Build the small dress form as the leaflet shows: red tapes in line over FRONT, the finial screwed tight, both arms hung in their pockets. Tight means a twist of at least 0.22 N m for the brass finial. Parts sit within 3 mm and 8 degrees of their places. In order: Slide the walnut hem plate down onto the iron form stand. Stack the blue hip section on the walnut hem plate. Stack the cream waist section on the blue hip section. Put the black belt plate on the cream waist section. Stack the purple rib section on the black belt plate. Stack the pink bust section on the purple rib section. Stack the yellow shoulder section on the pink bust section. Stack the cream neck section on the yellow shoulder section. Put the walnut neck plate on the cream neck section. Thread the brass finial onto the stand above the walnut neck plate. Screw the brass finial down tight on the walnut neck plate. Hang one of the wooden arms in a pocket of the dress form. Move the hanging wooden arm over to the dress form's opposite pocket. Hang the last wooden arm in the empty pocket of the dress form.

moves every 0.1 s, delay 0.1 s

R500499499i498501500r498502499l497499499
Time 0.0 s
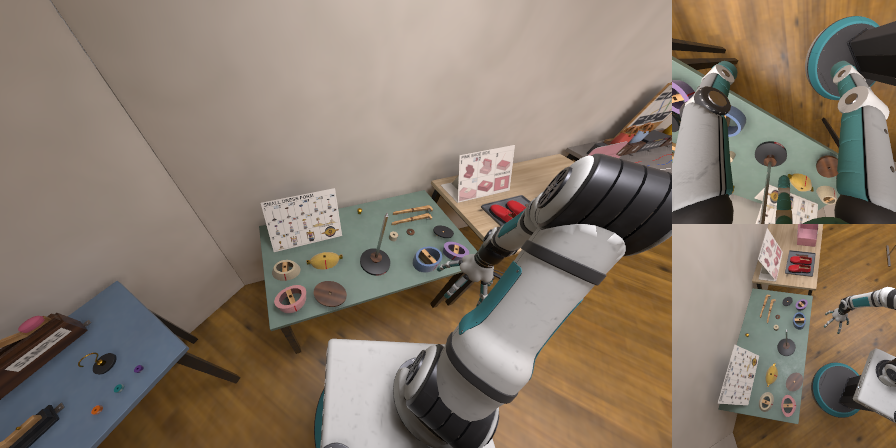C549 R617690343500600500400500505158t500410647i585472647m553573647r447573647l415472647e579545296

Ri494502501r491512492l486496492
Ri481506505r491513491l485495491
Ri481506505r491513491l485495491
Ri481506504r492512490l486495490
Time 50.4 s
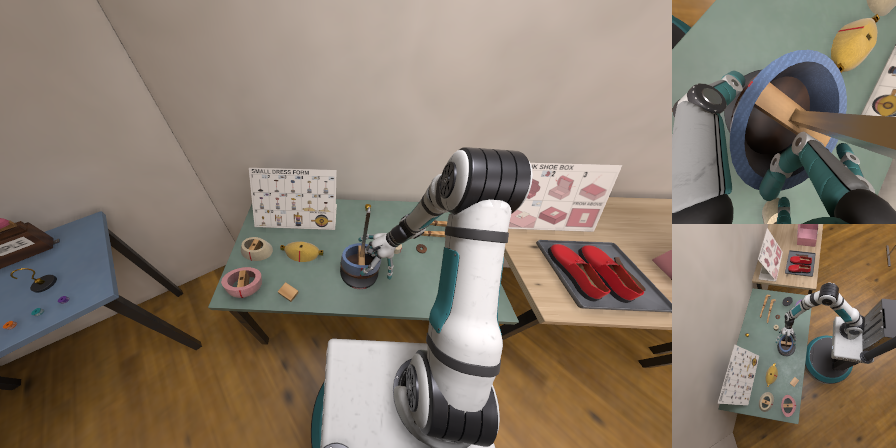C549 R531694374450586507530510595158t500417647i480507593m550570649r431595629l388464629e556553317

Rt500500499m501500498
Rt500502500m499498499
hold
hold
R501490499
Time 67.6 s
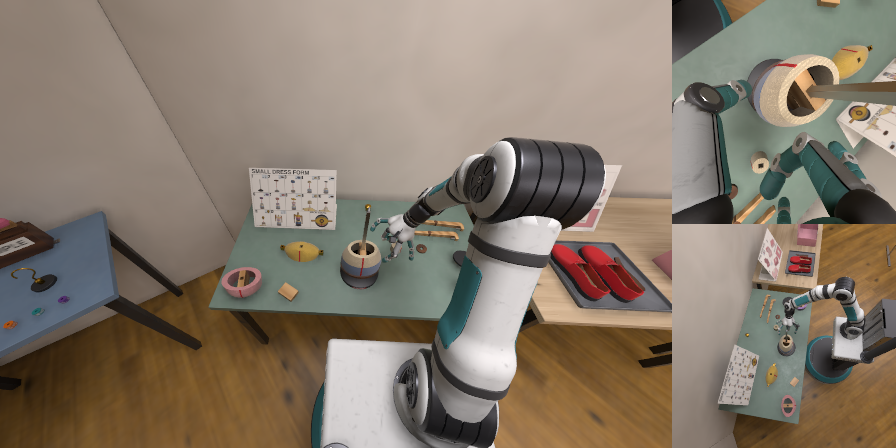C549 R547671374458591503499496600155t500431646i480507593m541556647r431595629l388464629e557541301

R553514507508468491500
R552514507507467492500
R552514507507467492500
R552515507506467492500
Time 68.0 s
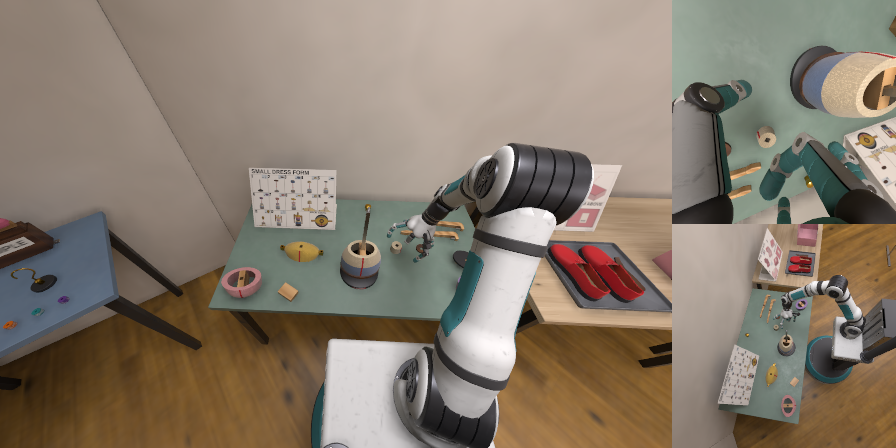C549 R570677377469595496452488587155t500431646i480507593m541556646r431595629l388464629e564547308

R551516507505467492500
R551516507504467493500
R551516506503466493500
R551516506502466493500
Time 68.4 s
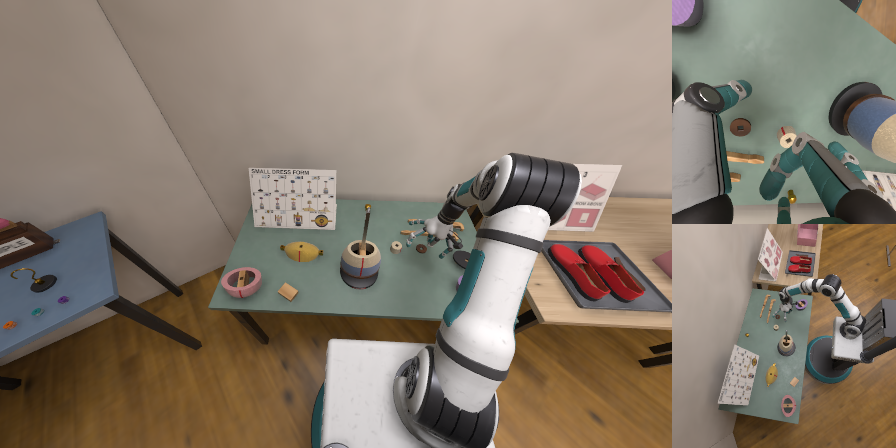C549 R592684380482598491416489553155t500431646i480507593m541556646r431595629l388464629e572555314

R550516506502466493500
R550516506501466493500
R550516505499466493500
R550517505498466494500
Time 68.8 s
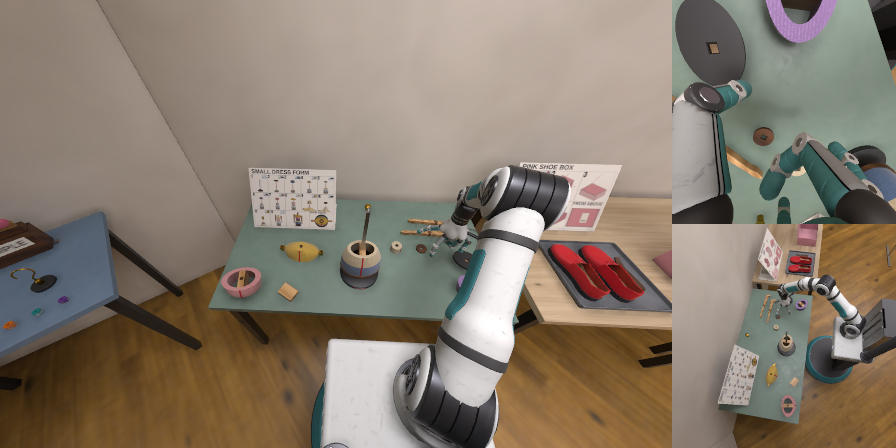C549 R614691382497599486400497505155t500431646i480507593m541556646r431595629l388464629e579564319

R549516505497467494500
R545515505497469494500
R540513504497473495500
R529509503497480496500
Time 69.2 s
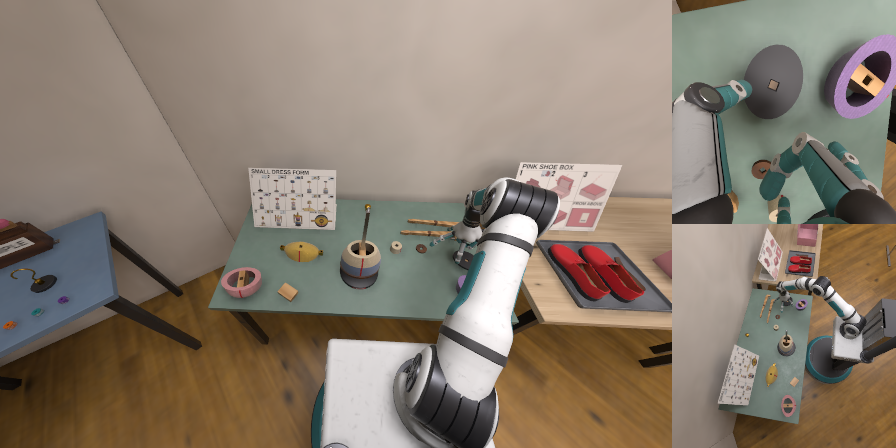C549 R635698384511598483409503459155t500431646i480507593m541556646r431595629l388464629e585575323

R518505502498487497500
R508502501499493498500
R503501500
hold
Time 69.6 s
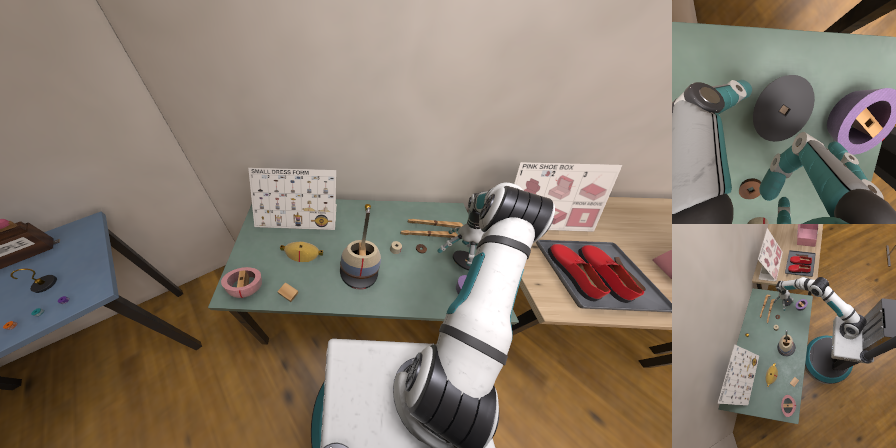C549 R642701385517597483418504444155t500431646i480507593m541556646r431595629l388464629e588581325

hold
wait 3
R498498499
hold
R499499500
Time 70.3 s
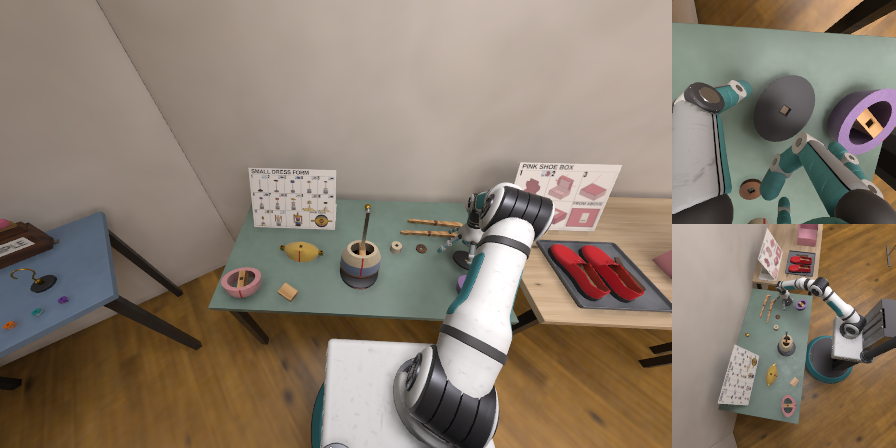C549 R642700385517597483417505444155t500431646i480507593m541556646r431595629l388464629e588581325

hold
hold
R500503499
R500508499
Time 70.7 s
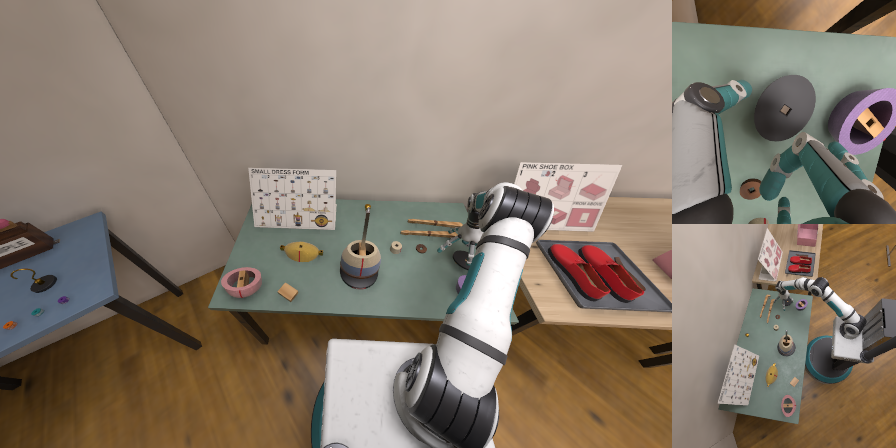C549 R642701386517597483417505444155t500431646i480507593m541556646r431595629l388464629e588581325

R500511499
R501511500501501500500
R501511500
R500511499
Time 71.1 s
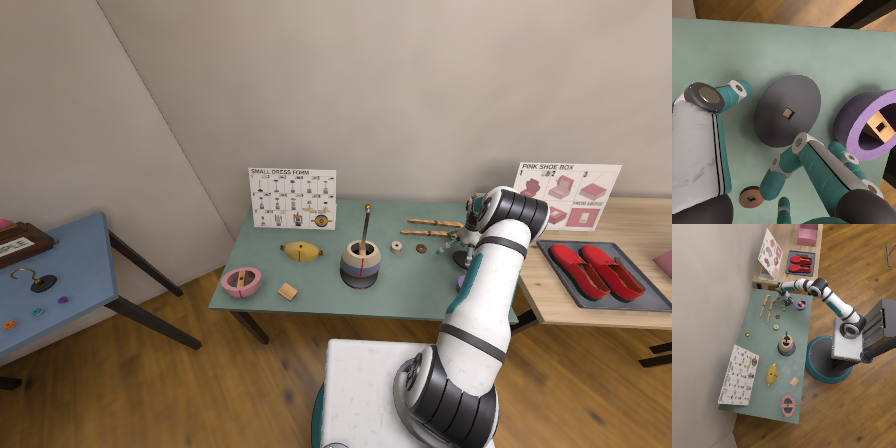C549 R642706386517597483417505445155t500431646i480507593m541556646r431595629l388464629e589584326

R499511499
R499511499
R500511500
R500511499
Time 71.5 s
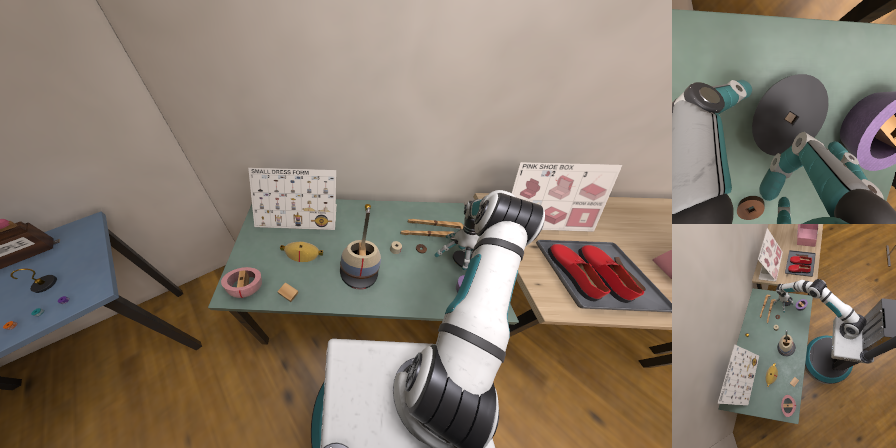C549 R642711386517597483417505445155t500431646i480507593m541556646r431595629l388464629e590587327

R500510499
R499508499
R499504499
hold
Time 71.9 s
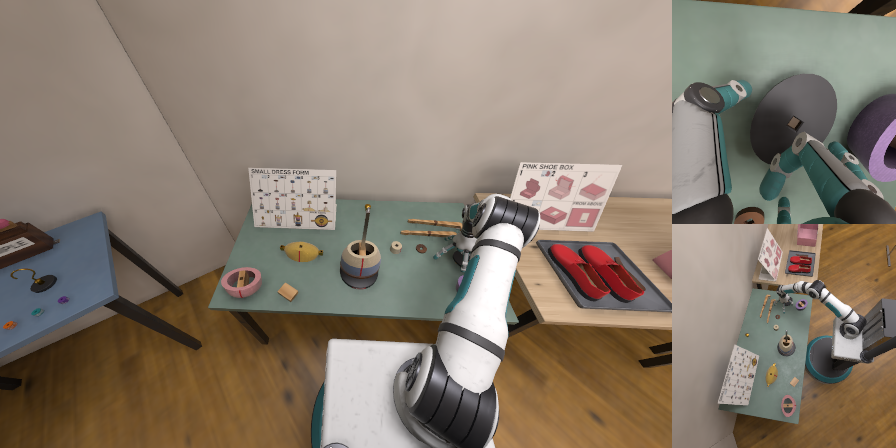C549 R642715386517597483417505445155t500431646i480507593m541556646r431595629l388464629e590590328

hold
Rt500514500m489485500
Rm493491503
Rt500511500m496494504
Rm496494503
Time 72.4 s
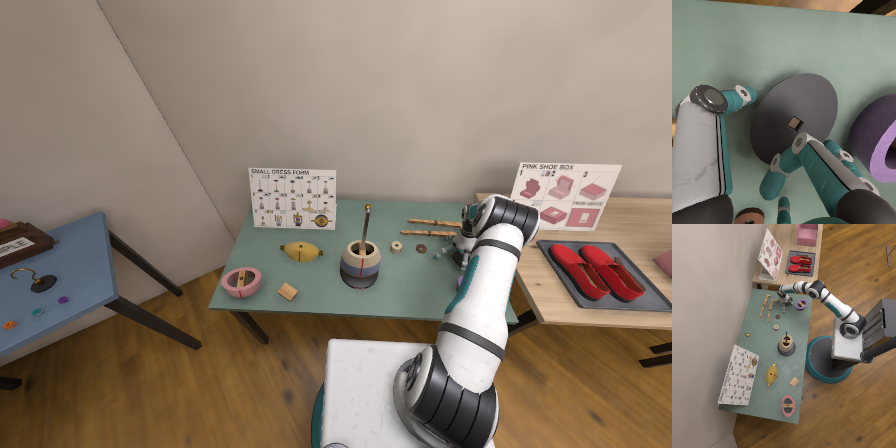C549 R642715386517597483417505445140t500441646i480507593m534547647r431595629l388464629e590590328

Rm495494503
Rm495494503
Rt500502500m495494502
Rt500504499m496493502
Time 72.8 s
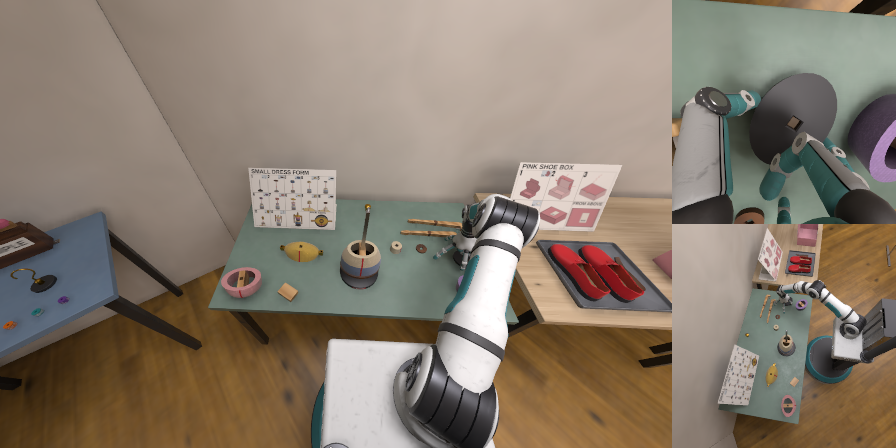C549 R642715386517597483417505445136t500444647i480507593m532544652r431595629l388464629e590590328

Rt500506499m496493502
Rt500508499m497493502
Rt500509499m496491501
Rm495489500
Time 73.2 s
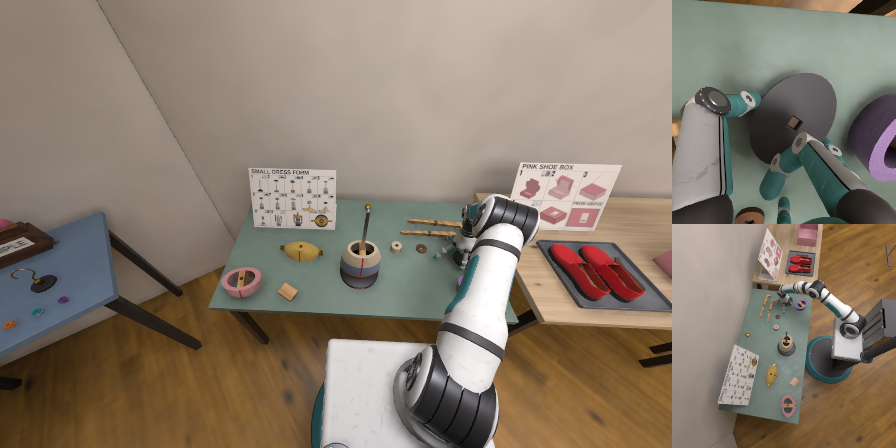C549 R642715386517597483417505445135t500445646i480507593m531544655r431595629l388464629e590590328

hold
R500499499
R500491499
R499480499500501500500
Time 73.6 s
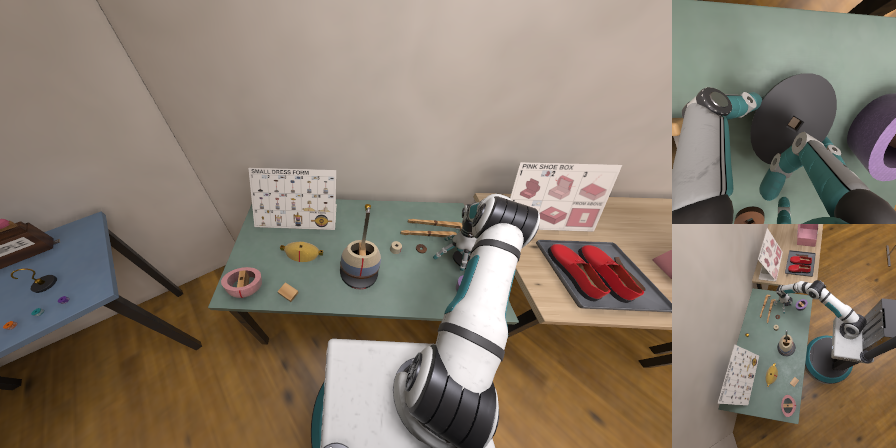C549 R642715386517597483417505445134t500446646i480507593m531544655r431595629l388464629e590590328

R494466499500505500500
R488455498500510500500
R478448496500518500500
R468447494500525500500
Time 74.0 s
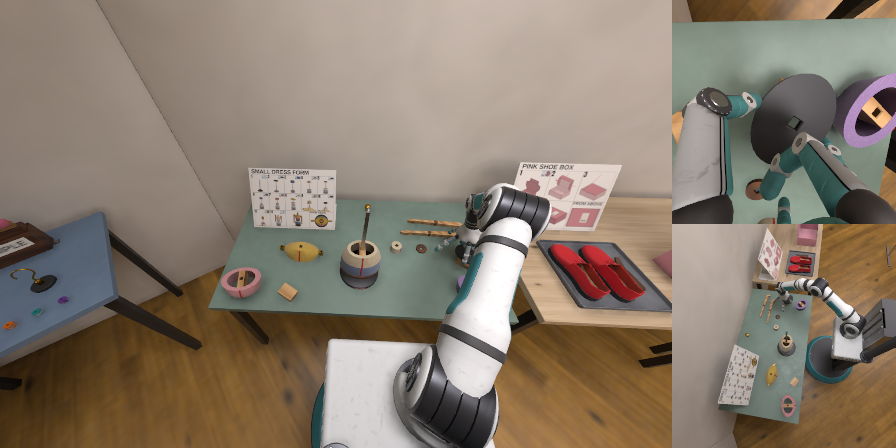C549 R639699385515597482411505454134t500446646i480507593m531544655r431595629l388464629e588581325

R462449493500530501500
R459451492500532501500
R459452492499533501500
R458452492499533501500
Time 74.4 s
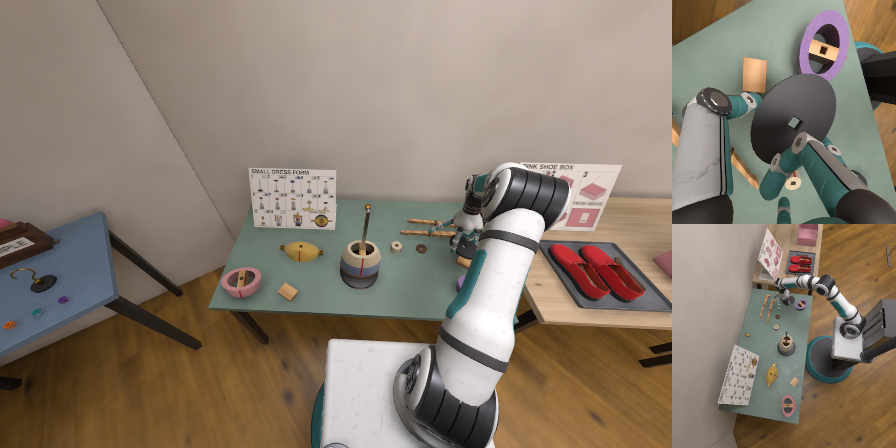C549 R620676382505597478400505502134t500447646i480507593m531544655r431595629l388464629e578562318

R458452492499533501500
R458452492499533500500
R458452493499533500500
R458452493500532501500
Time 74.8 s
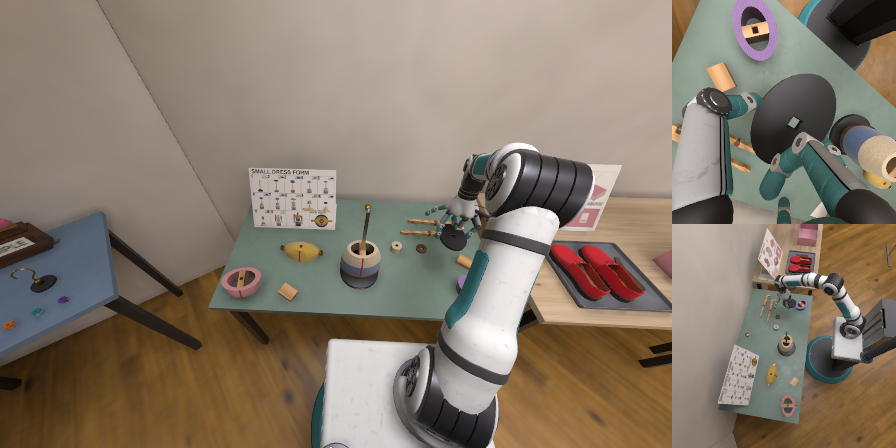C549 R605658379495597477410506543134t500446646i480507593m531544655r431595629l388464629e572553311

R459451493500532501500
R459451494500531501500
R458452494501531502500
R457453494501531502500
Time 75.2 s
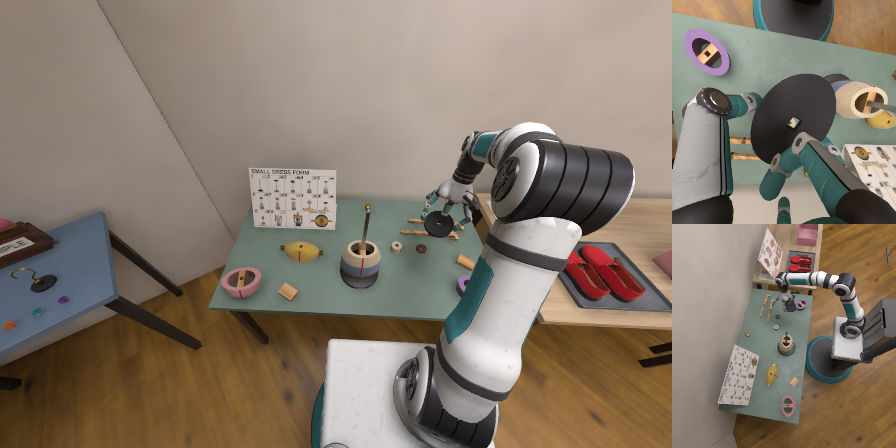C549 R587638377486598483439505579134t500446646i480507593m531544655r431595629l388464629e564542300

R456454494501530502500
R454456494501529503500
R451460493501528503500
R448465493500527504500
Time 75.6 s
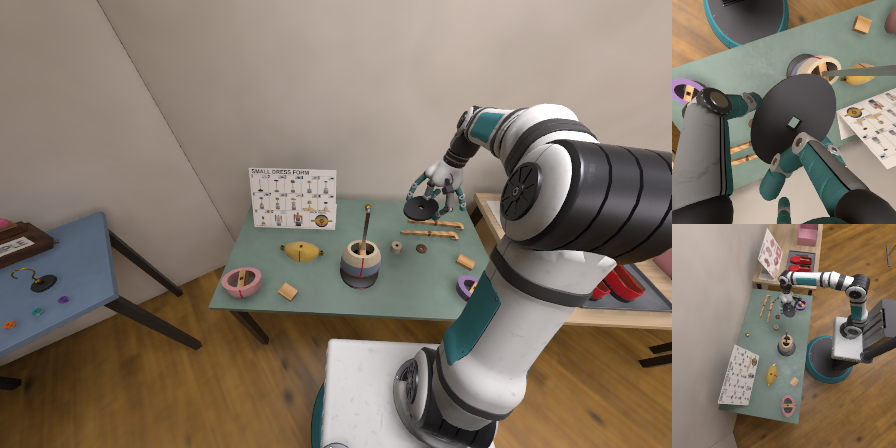C549 R568619375478597493478502598134t500446646i480507593m531544655r431595629l388464629e556534286

R444472494500526504500
R442481494499525503500
R445494494498522502500
R452504495498519501500
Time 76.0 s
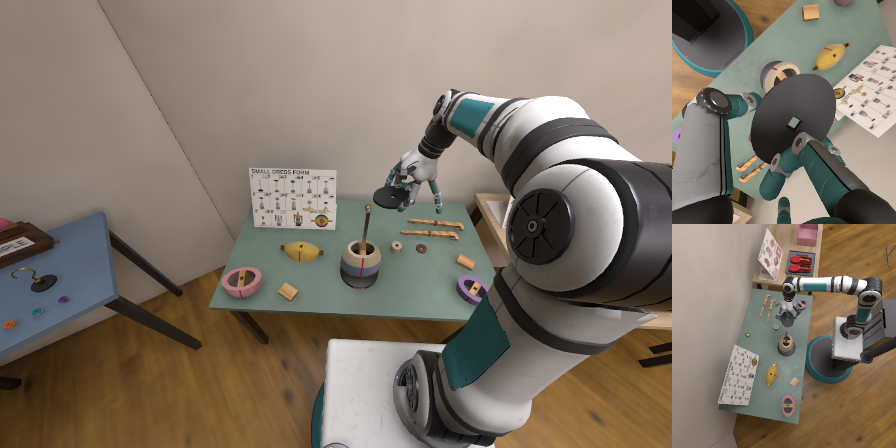C549 R544609373474597502516502599134t500446646i480507593m531544655r431595629l388464629e549530273

R466509496498514500500
R480509497499508499500
R491507498
R497503499500501500500
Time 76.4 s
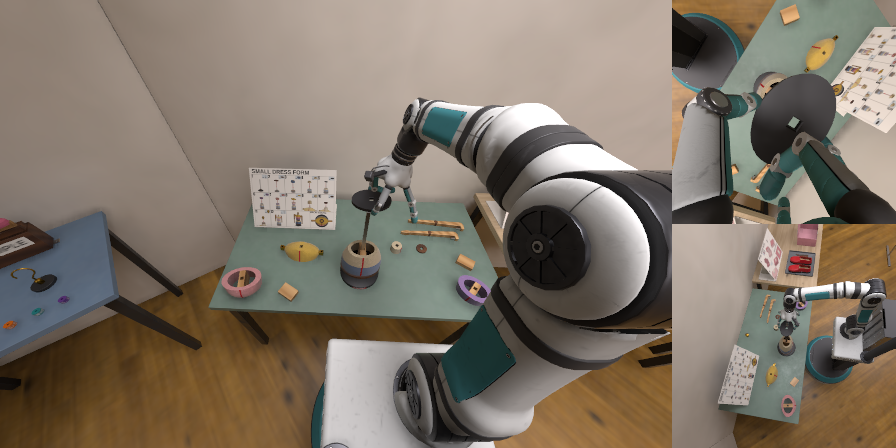C549 R531613372476597504533504594134t500446646i480507593m531544655r431595629l388464629e547529270

R500500499
hold
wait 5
R503499498
hold
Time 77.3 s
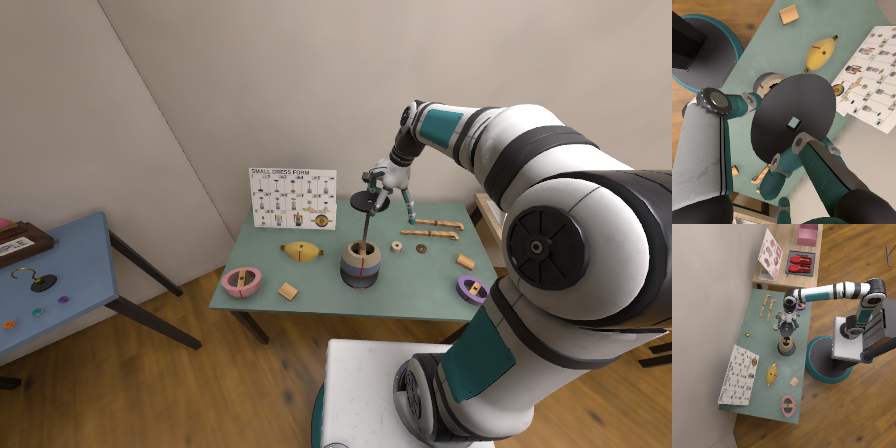C549 R530614372476597504533504594134t500446646i480507593m531544655r431595629l388464629e547529270

hold
hold
R501504499501502500500
R500510499502504500500
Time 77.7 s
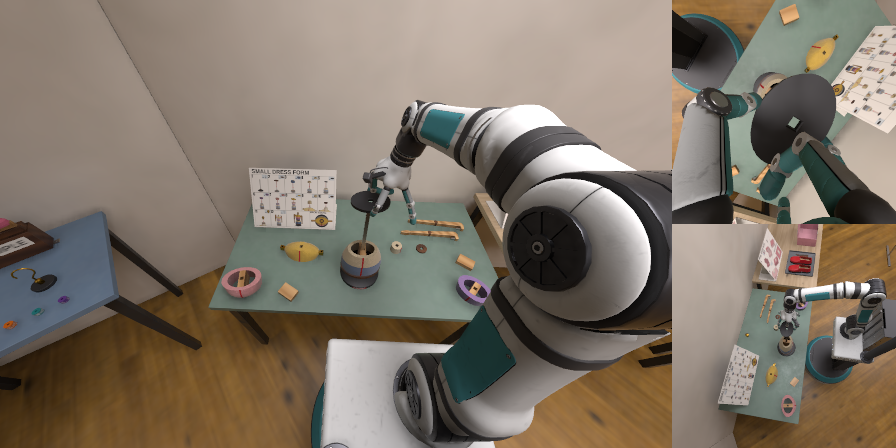C549 R530614372476597504533504594134t500446646i480507593m531544655r431595629l388464629e547529270

R500512498502503500500
R501512499502502500500
R501512499
R501512499
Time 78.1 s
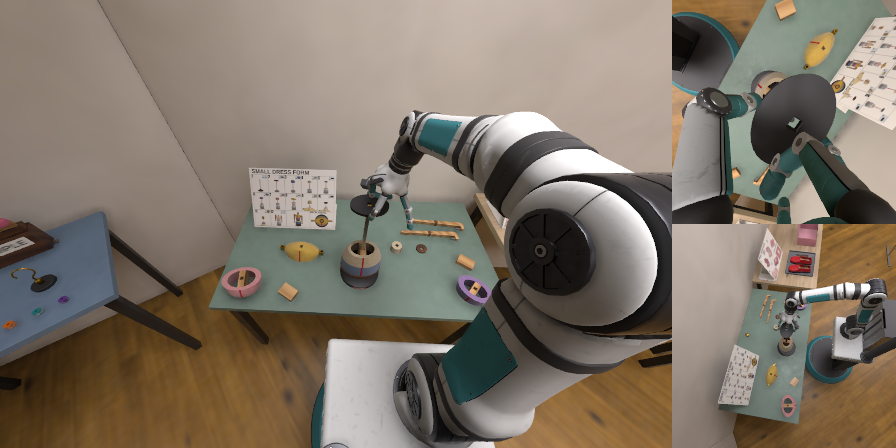C549 R530619372476597508538502593134t500446646i480507593m531544655r431595629l388464629e547529269

R501512499
R501511499500500501500
R502510499500500503500
R502509499500500506500
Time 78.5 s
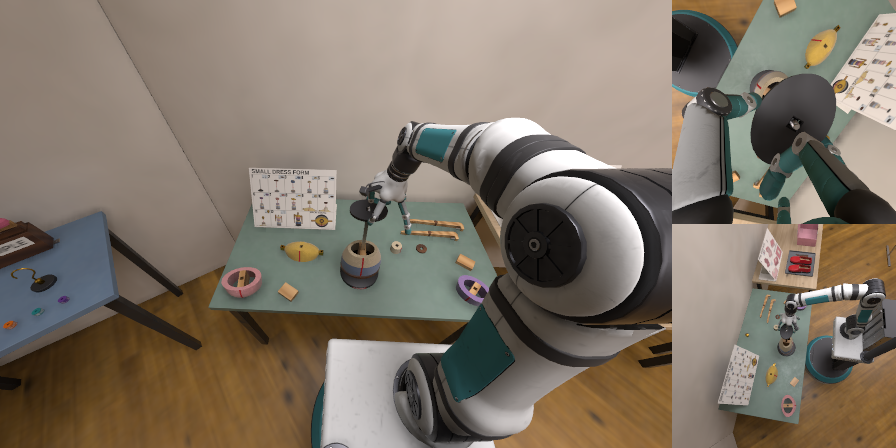C549 R530624372476597508538502593134t500446646i480507593m531544655r431595629l388464629e547530271

R502509499501500508500
R503509499501500510500
R503508499501499510500
R502508499501499510500
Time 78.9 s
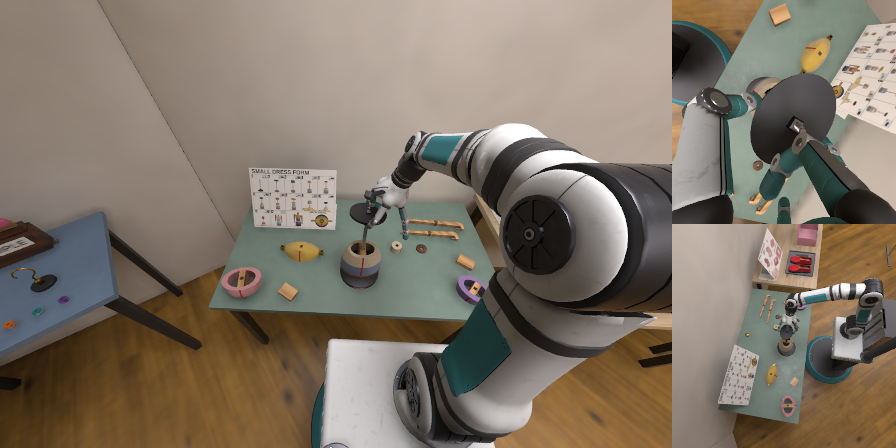C549 R530628372466594508537505593134t500446646i480507593m531544655r431595629l388464629e548530273

R502509499501499510500
R502510499501500510500
R502513499501500508500
R502519499501500506500
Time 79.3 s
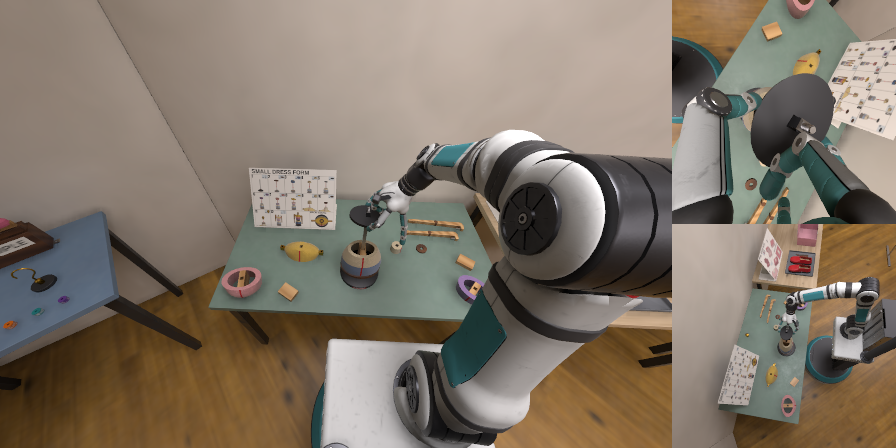C549 R530633372452587509535510593134t500446646i480507593m531544655r431595629l388464629e549531277

R501530499
R501540499
R501547499
R501549499
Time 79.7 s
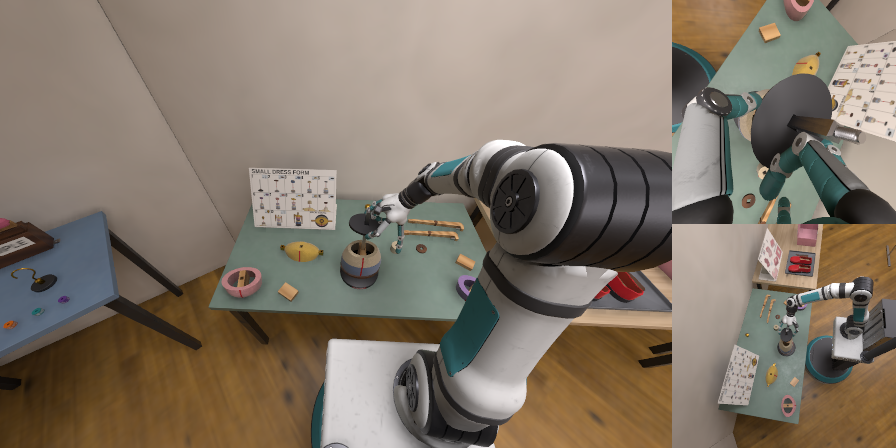C549 R530645372448585510534511593134t500446646i480507593m531544655r431595629l388464629e551533284

R501550499
R501547499
R501539499
R501529499
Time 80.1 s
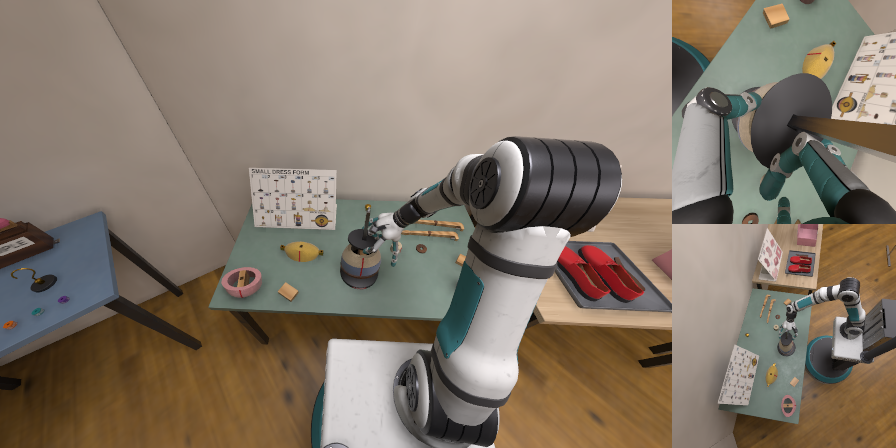C549 R530666372447585509534511593134t500446646i480507593m531544655r431595629l388464629e553539297

R501519499
R501513499
R501507499
hold
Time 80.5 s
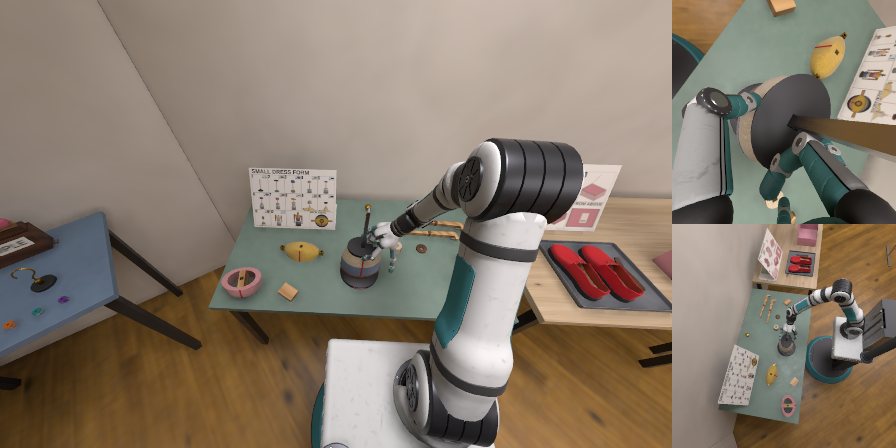C549 R530676372448585510534511593134t500446646i480507593m531544655r431595629l388464629e554543304

hold
Rt500487500m508511499
Rt500475498m506508498
Rt500471496m505506498
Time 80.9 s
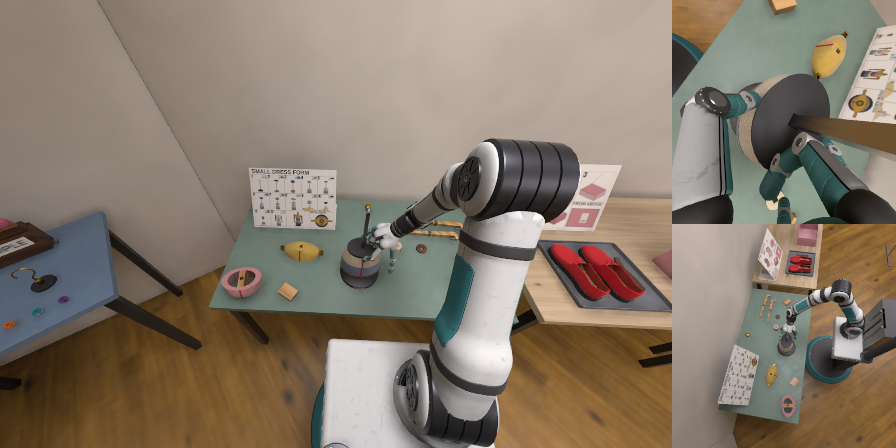C549 R531677372448585510535511593141t500440646i480507593m534547655r431595629l388464629e554543304

Rt500486499m505506497
Rt500502502m505506497
Rt500508503m504506497
Rt500507502m504506496
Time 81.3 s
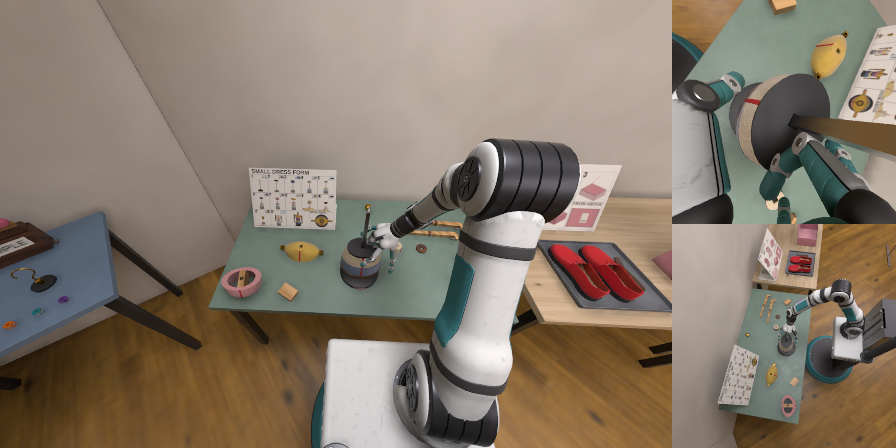C549 R530677372448585510535511593158t500425646i480507593m540555651r431595629l388464629e554543304

Rm504506496
Rt500502500m502503497
Rm500500498
Rm499498499
hold
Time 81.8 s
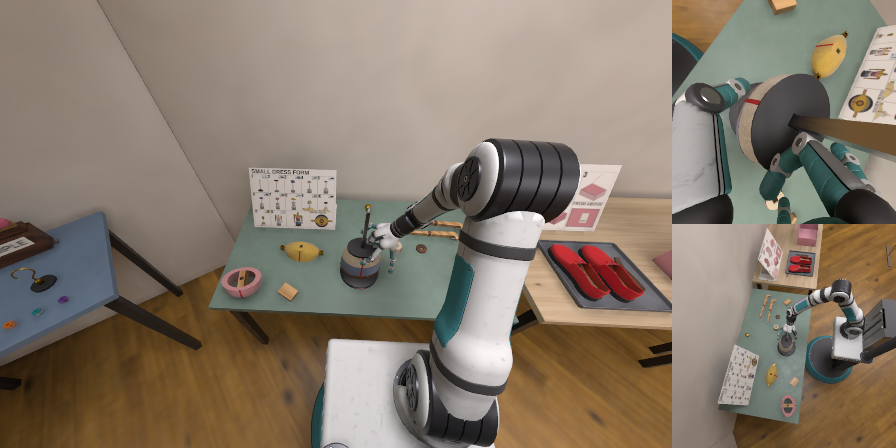C549 R530677372448585510535511593158t500429647i480507593m542558647r431595629l388464629e554543304

R500498499
R500491499
R502482498
R510477496499501500500
R520479494498503500500
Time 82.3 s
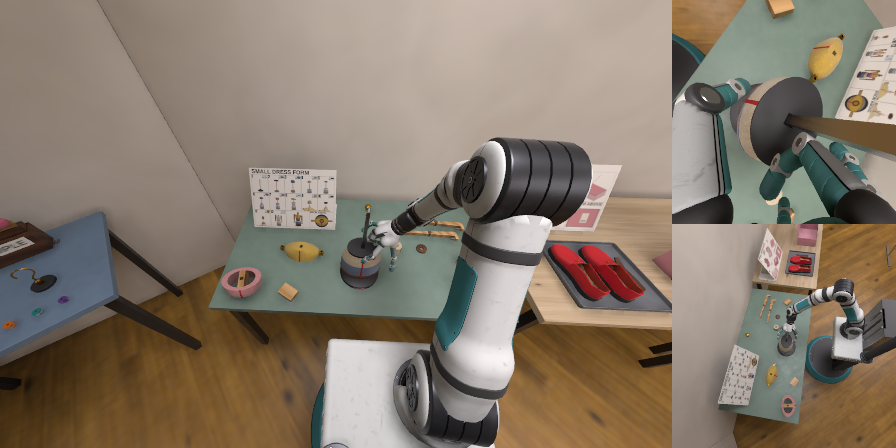C549 R531672372448585510535511593158t500429647i480507593m542558647r431595629l388464629e554541301

R534489492497506499500
R546500489497508498500
R554508487496510498500
R557511486496510498500
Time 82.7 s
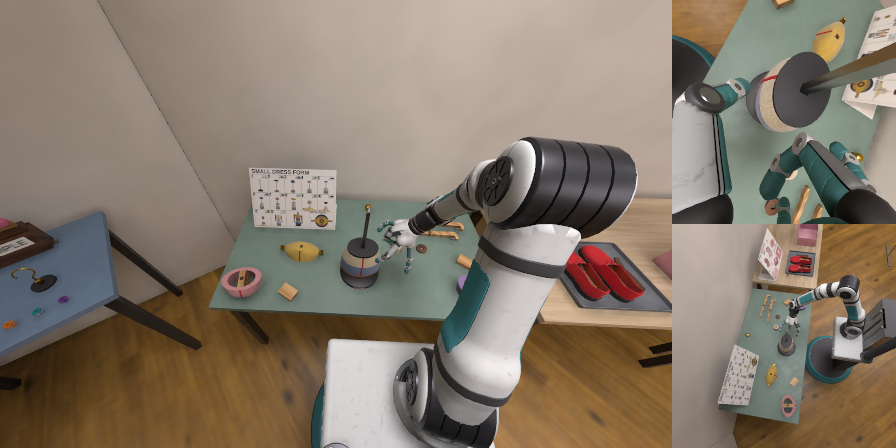C549 R547669368450586511544514589158t500429647i480507593m542558647r431595629l388464629e558539296

R557513486497510498500
R557514485497510497500
R557514485497511497500
R556514485497511497500
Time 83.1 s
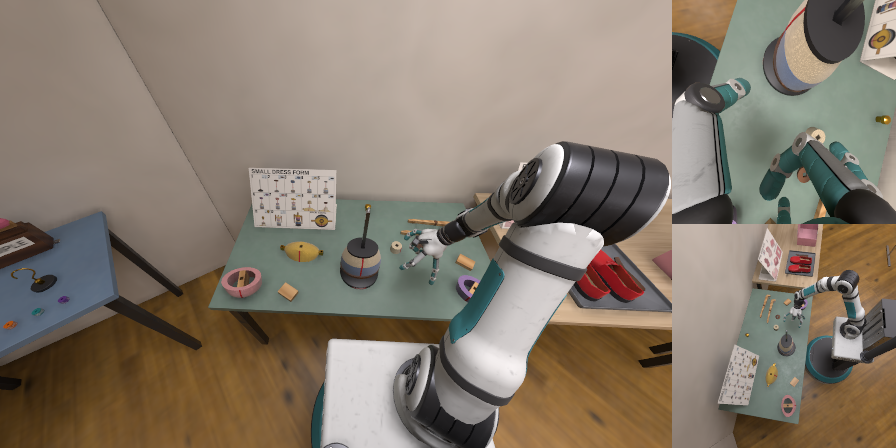C549 R571675362454588514557517580158t500429647i480507593m542558647r431595629l388464629e567541296

R556515485498510496500
R556515484499510496500
R556515483499510496500
R556516483499510496500
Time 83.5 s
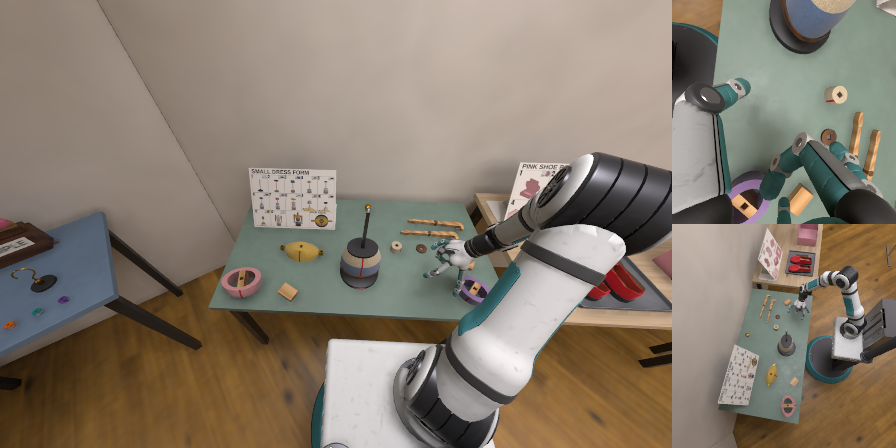C549 R595681356460590519570516570158t500429647i480507593m542558647r431595629l388464629e578544296

R555517484499510496500
R554517483499510496500
R554518483500510497500
R553518483500510497500
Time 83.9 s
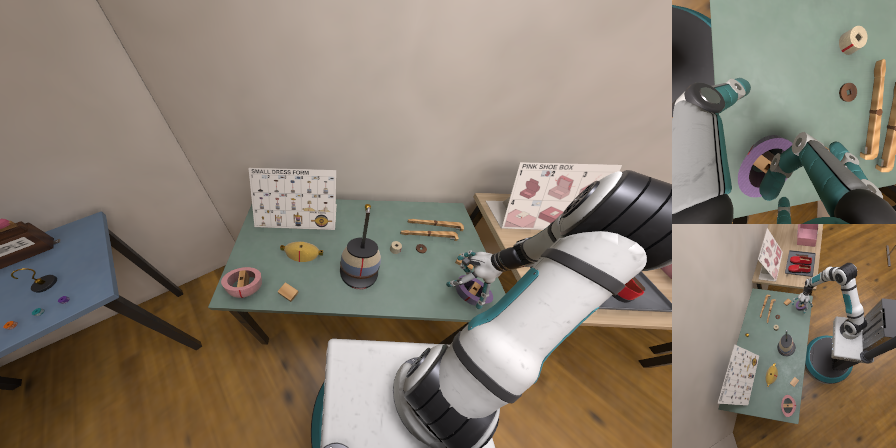C549 R619689349467592523580514559158t500429647i480507593m542558647r431595629l388464629e590550294

R548517484500509496500
R541515487500507496500
R529511490500505497500
R519506493500504498500
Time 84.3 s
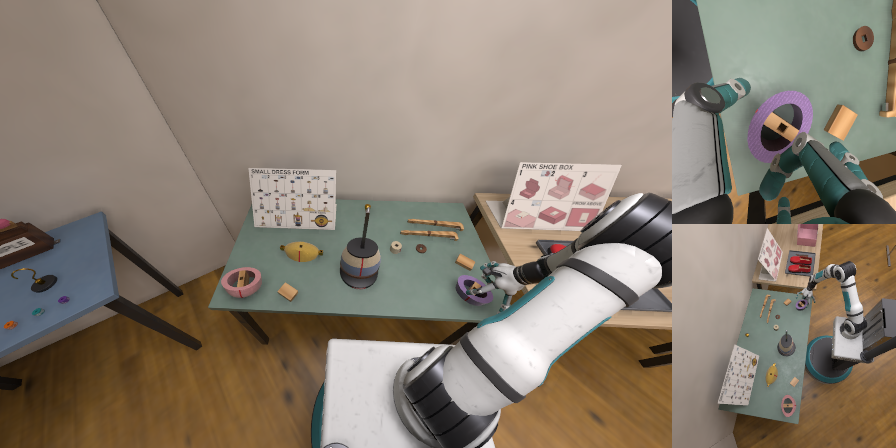C549 R638696343474593526587511549158t500429647i480507593m542558647r431595629l388464629e601557292

R509502496
R503501498
hold
hold
